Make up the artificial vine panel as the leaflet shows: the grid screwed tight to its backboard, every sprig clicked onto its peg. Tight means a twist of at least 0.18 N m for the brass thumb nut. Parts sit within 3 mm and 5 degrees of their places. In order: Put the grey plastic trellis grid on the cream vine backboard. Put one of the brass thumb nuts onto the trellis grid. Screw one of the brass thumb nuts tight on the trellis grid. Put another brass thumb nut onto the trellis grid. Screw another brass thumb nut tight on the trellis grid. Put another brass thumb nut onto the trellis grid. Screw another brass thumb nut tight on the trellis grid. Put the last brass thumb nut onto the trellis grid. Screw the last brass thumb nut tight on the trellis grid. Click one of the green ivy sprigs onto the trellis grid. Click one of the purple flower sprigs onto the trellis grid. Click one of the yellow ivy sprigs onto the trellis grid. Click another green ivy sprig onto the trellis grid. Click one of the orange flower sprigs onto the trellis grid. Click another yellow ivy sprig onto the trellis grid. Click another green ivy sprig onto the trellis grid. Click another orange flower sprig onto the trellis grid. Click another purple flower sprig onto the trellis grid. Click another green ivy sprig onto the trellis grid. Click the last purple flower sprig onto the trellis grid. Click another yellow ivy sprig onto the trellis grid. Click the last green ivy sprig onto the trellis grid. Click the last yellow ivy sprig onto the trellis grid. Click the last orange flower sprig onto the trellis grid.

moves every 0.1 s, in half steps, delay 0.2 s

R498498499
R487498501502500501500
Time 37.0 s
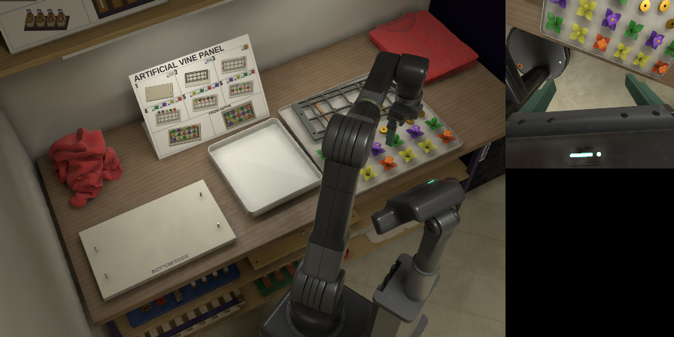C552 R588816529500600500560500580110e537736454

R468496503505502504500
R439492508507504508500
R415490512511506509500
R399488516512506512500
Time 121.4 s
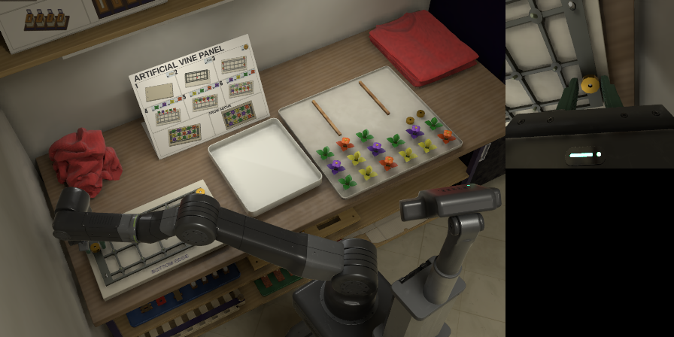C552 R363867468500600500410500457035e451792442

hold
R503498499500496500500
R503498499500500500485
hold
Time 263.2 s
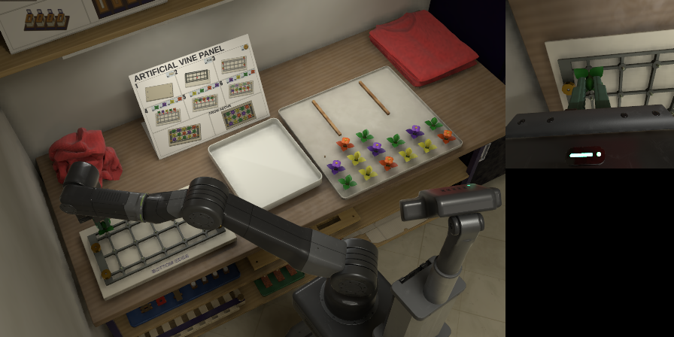C552 R370856480500600500589500545012e456783448

R501516498
R501520498
R503516499
R503514499
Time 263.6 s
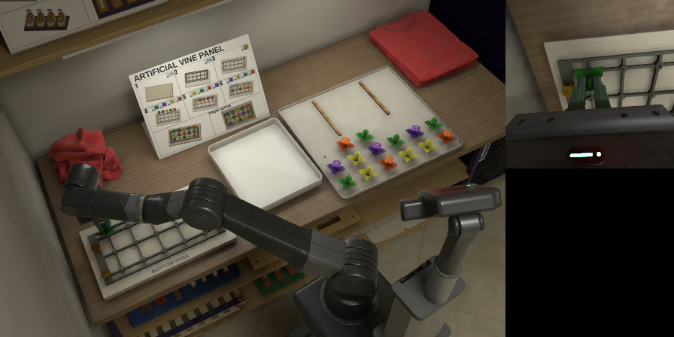C552 R369859480500600500589500545012e455784448

R503514499
hold
hold
R503500499
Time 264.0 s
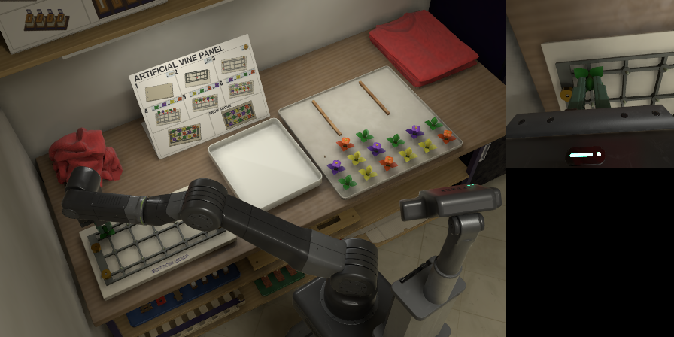C552 R369861480500600500589500545012e455785448

R503496499
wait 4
R503494499
hold
hold
R503498497
R503500497500500500532
hold
hold
hold
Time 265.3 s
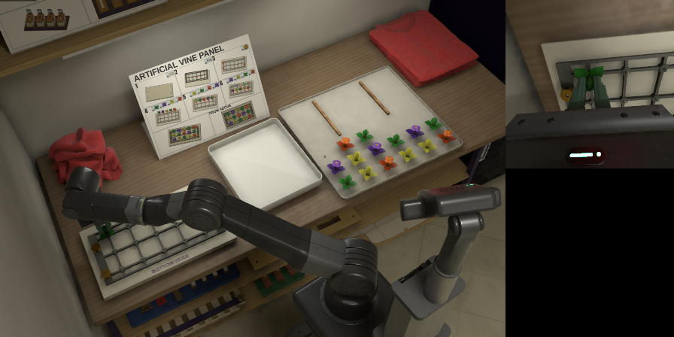C552 R369861480500600500589500545012e455785448

hold
hold
hold
hold
hold
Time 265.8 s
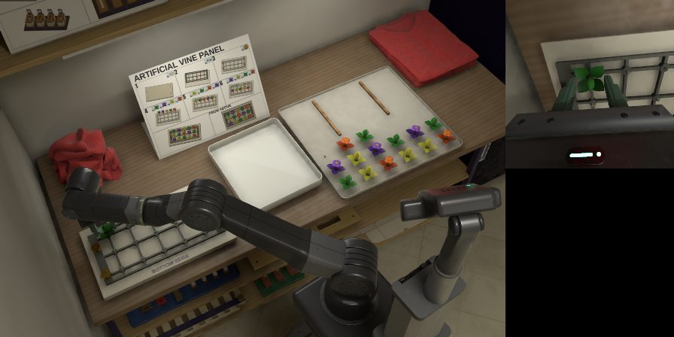C552 R369862480500600500589500545044e455785448

hold
R502500501
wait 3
R504478500
R506456501
R516436503
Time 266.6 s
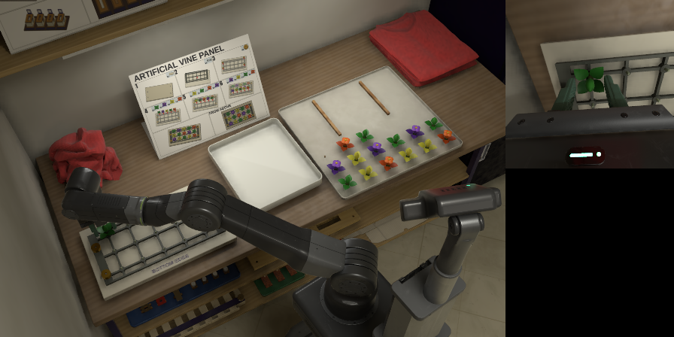C552 R369862480500600500589500545044e455785448

R532430508
R562444519
R590468530
R605488534
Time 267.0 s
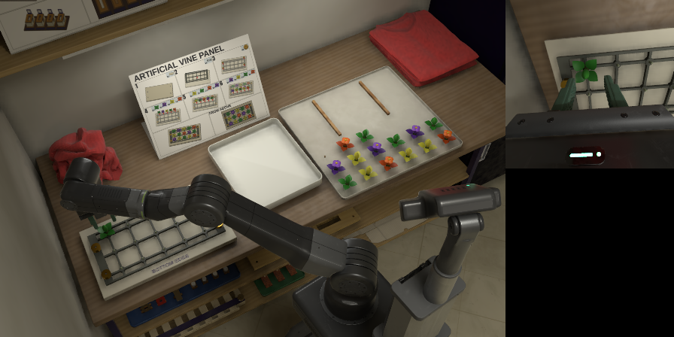C552 R372851481500600500589500545044e459779448

R610500534
R610506534
R609506536
R609506536
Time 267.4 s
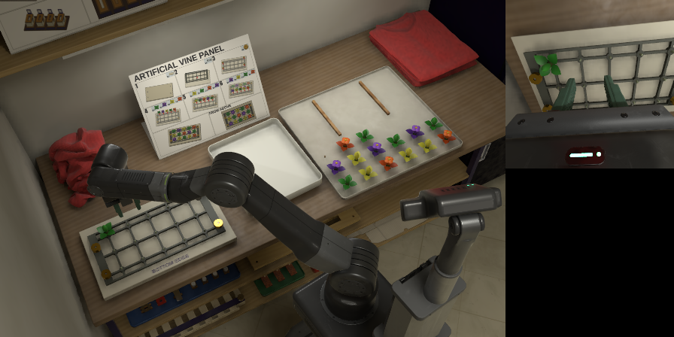C552 R393847488500600500589500545044e474761451

R610506534
R610504534
R609504536
R607506535
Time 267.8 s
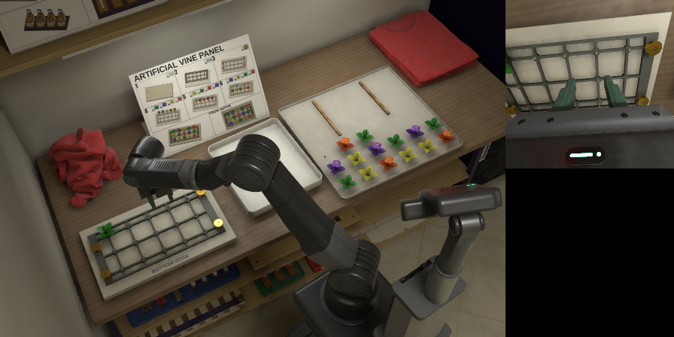C552 R416849495500600500589500545044e488750453

R608506533
R610504534
R609506536
R609506536
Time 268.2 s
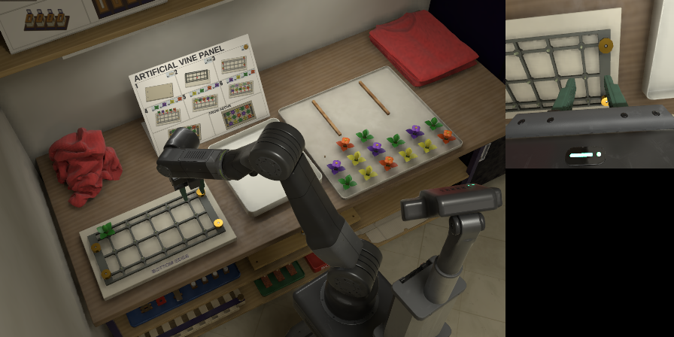C552 R438851503500600500589500545044e501743455

R610506534
R608506533
R608506533
R607506535
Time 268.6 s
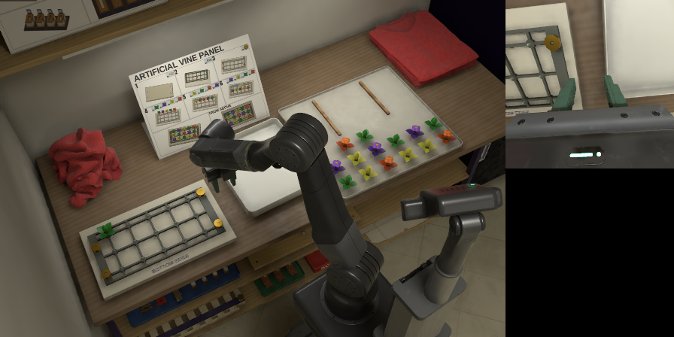C552 R462852511500600500589500545044e513739456

R609506536
R607506535
R608508533
R607508535
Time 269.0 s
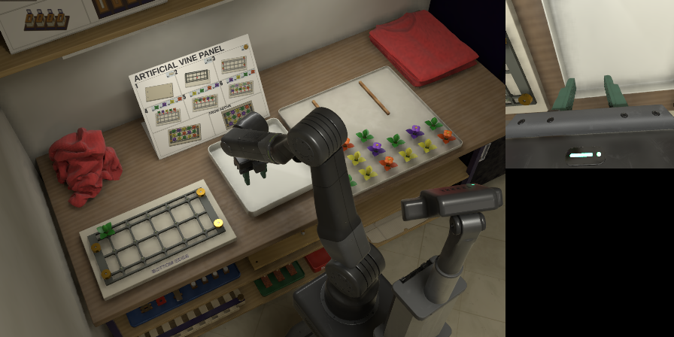C552 R485854518500600500589500545044e522736458

R606506537
R607506535
R607506535
R609508536
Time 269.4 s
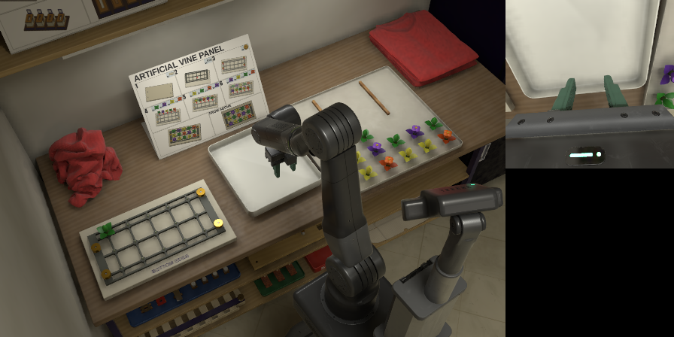C552 R507856526499600500589501545044e530735460

R606508537
R601506535
R592504530
R569504522
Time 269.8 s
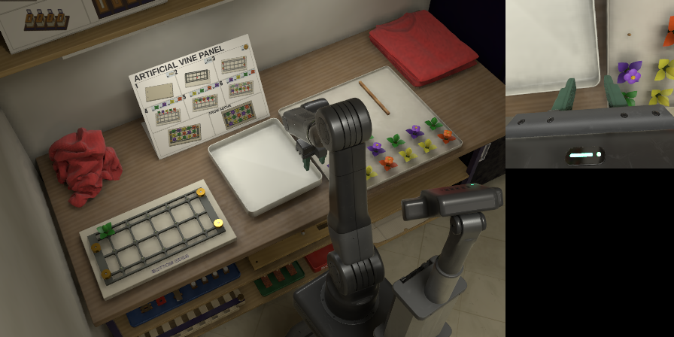C552 R531857533499600500589501545044e537736466

R544502515
R520500509
hold
hold
